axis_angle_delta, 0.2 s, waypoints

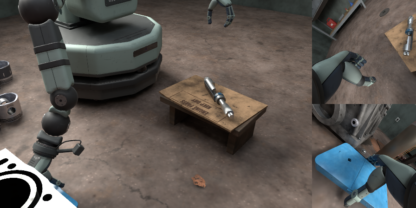R 415 -597 17, 18 -9 -98, 0 -100 9, 81, tips 14 -26 94, 18 99 98, 4 99 100, -10 99 96. L 460 173 306, -2 -10 -99, -97 -24 5, 47, tips 13 -9 104, 17 -69 105, 3 -69 105, -10 -69 103. Camera 970 -805 624, -54 66 -53, 77 64 0

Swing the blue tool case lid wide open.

right position: 0.1 0.0 0.0; rotation: -0.95 -0.14 0.27 0.2; thumb: -0.1 -0.5 -0.5; index: 0.0 0.8 -0.6; middle: 0.0 0.8 -0.6; ring: 0.0 0.9 -0.6
left position: 0.0 0.0 0.0; gripper: 4.7; thumb: 0.0 0.0 0.0; index: 0.0 0.0 0.0; middle: 0.0 -0.1 0.0; ring: 0.0 0.0 0.0
